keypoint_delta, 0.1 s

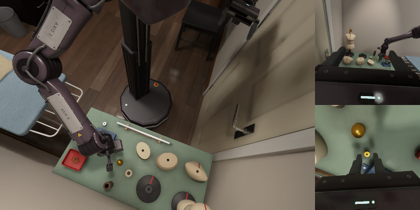R -158 847 99, -1 100 0, -96 -1 -28, 28. L 326 402 495, -45 7 -89, -89 -10 44, 110. Base. Camera 886, 7 92 39, 100 -8 0

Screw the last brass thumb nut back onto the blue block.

R500507500496500499504500501 L500500500501500500501500500 B500500500
